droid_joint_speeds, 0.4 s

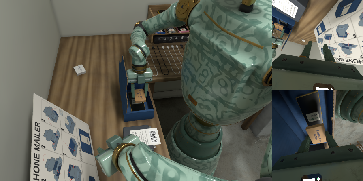R joints 31 51 -48 136 90 -106 26, 324 -165 98, 9 27 -96, -96 27 -1, 50. L joints 69 38 -56 87 118 -80 -16, 566 108 234, 15 -69 -70, 98 22 0, 38. Torso joints 348. Base. Camera 623 392 766, -31 -62 -71, -91 42 3

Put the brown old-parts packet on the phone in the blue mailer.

[-0.27, -0.19, -0.08, -0.36, -0.51, 0.32, -0.39, 0.59, 0.00, 0.00, 0.00, -0.01, 0.01, 0.00, -0.01, 0.65, 0.000, 0.000, 0.000, 0.000]
